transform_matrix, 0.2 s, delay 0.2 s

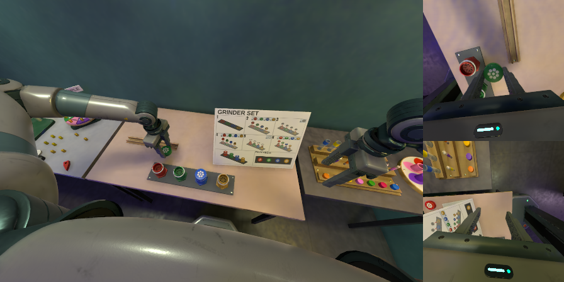R 383 -351 1052, 0 0 -100, -98 21 0, 74. L 450 304 903, 1 0 -100, 99 -10 1, 54. Base. Head 10 55. Camera 125 12 1517, 56 10 -82, 17 -98 0
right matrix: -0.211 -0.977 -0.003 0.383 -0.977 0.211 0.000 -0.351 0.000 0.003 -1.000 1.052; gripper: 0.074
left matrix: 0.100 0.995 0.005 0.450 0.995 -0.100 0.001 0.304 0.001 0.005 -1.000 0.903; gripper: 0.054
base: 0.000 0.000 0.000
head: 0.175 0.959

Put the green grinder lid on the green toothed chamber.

right matrix: -0.211 -0.977 -0.002 0.383 -0.977 0.211 -0.001 -0.351 0.001 0.002 -1.000 1.052
left matrix: 0.119 0.993 -0.003 0.381 0.993 -0.119 -0.001 0.232 -0.001 -0.003 -1.000 0.901; gripper: 0.044
